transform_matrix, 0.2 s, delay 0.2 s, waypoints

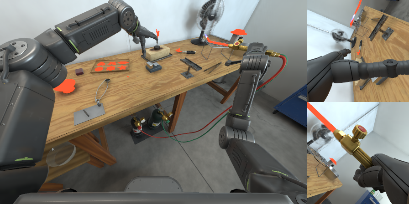R 653 -477 1002, 58 -51 -64, 57 -30 76, 0, tips 20 54 91, 17 37 54, 4 34 55, -9 31 49, -18 30 46. L 706 52 1025, 40 16 -90, -62 77 -14, 81, tips 89 15 58, 23 -120 82, 4 -129 86, -15 -122 82, -33 -103 72. Base. Head 0 49. Camera 133 -1 1238, 66 0 -75, 0 -100 0
right matrix: 0.576 0.575 0.581 0.653 0.809 -0.300 -0.506 -0.477 -0.117 0.761 -0.638 1.002; gripper: 0.000; thumb: 0.020 0.054 0.091; index: 0.017 0.037 0.054; middle: 0.004 0.034 0.055; ring: -0.009 0.031 0.049; little: -0.018 0.030 0.046
left matrix: -0.676 -0.618 0.402 0.706 -0.613 0.774 0.157 0.052 -0.409 -0.140 -0.902 1.025; gripper: 0.081; thumb: 0.089 0.015 0.058; index: 0.023 -0.120 0.082; middle: 0.004 -0.129 0.086; ring: -0.015 -0.122 0.082; little: -0.033 -0.103 0.072
base: 0.000 0.000 0.000
head: 0.001 0.849

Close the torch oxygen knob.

right matrix: 0.375 0.683 0.626 0.673 0.923 -0.342 -0.178 -0.447 0.093 0.645 -0.759 0.962; thumb: 0.020 0.064 0.083; index: 0.017 0.037 0.052; middle: 0.004 0.035 0.054; ring: -0.009 0.035 0.047; little: -0.017 0.032 0.044
left matrix: -0.661 -0.647 0.381 0.696 -0.663 0.741 0.108 0.087 -0.352 -0.181 -0.918 0.995; little: -0.034 -0.101 0.073
head: 0.007 0.851
